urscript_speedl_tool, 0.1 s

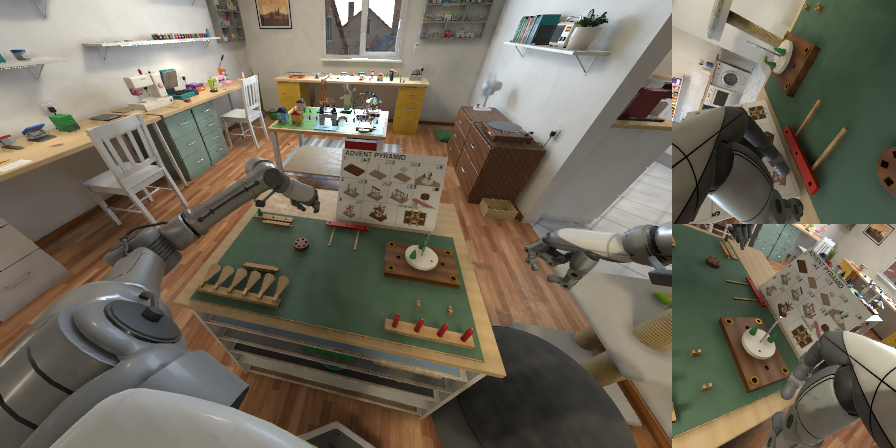R 452 406 296, 0 100 0, -42 0 91, 6, tips 17 35 123, 18 67 124, 7 47 80, -11 44 71. L -99 506 655, 9 89 45, -98 0 20, 15, tips 15 -29 134, 16 -73 136, 7 -46 80, -11 -43 71. Base. Camera 648, 0 66 75, 100 0 0

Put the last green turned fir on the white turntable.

speedl(in_tool([0.000, 0.000, 0.000, 0.00, 0.00, 0.00]), a=5) # right
rq_move(240) # right
set_thumb([0.000, 0.000, 0.000]) # right
set_index([0.000, 0.000, 0.000]) # right
set_middle([0.000, 0.000, 0.000]) # right
set_ring([0.000, 0.000, 0.000]) # right
speedl(in_tool([-0.051, 0.216, 0.053, -0.22, -0.10, -0.43]), a=5) # left
rq_move(217) # left
set_thumb([0.000, 0.000, 0.000]) # left
set_index([0.000, 0.000, 0.000]) # left
set_middle([0.000, 0.000, 0.000]) # left
set_ring([0.000, 0.000, 0.000]) # left
set_base([0.000, 0.000, 0.00])
